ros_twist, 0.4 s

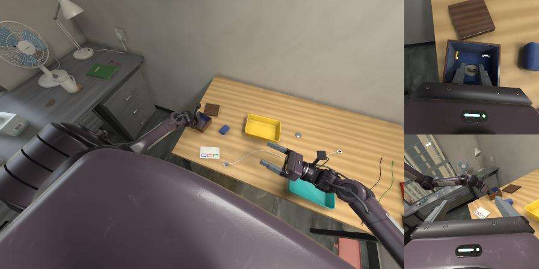R 437 -78 254, 5 100 -7, 94 -7 -33, 110. L 572 309 22, 57 -5 -82, -10 -100 0, 29. Camera 113 33 785, 44 25 -86, 50 -87 0

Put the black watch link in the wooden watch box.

right_twist: {linear: {x: 0.000, y: 0.000, z: 0.000}, angular: {x: 0.00, y: 0.00, z: 0.00}}
right_gripper: {position: 0.110}
left_twist: {linear: {x: -0.006, y: 0.001, z: 0.082}, angular: {x: 0.00, y: 0.00, z: 0.00}}
left_gripper: {position: 0.026}
